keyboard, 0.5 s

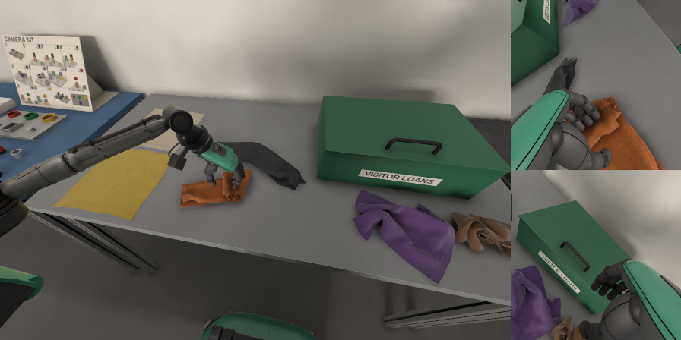R 439 195 200, 0 100 0, -2 0 100, 47, tips 15 16 124, 21 78 125, 4 78 125, -13 78 122, -27 80 109. L -105 442 348, -18 98 1, -98 -17 -3, 45, tips 15 -19 124, 21 -80 125, 4 -78 125, -12 -76 122, -28 -78 109. Base. Head 12 40. Camera 478, -2 74 67, 100 3 0

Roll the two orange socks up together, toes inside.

L> d2 r33 w1 j5 x5 thumb 0 -6 -1 index 0 3 0 middle 0 1 0 ring 0 2 0 little 0 3 0
